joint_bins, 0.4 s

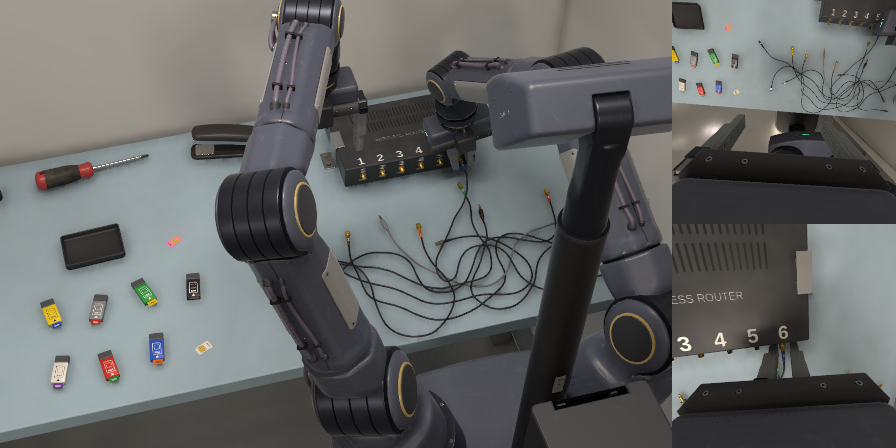R joints -22 60 -18 70 -19 53 23, 604 -123 35, 10 -17 -98, 1 -99 17, 16. L joints -23 8 -1 87 -18 93 22, 392 183 347, 0 0 -100, 0 -100 0, 110. Torso joints 535. Camera -687 410 1446, 64 -15 -75, -24 -97 -1

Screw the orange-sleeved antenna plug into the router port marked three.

125 123 128 130 128 133 129 37 128 128 128 128 128 128 128 255 128
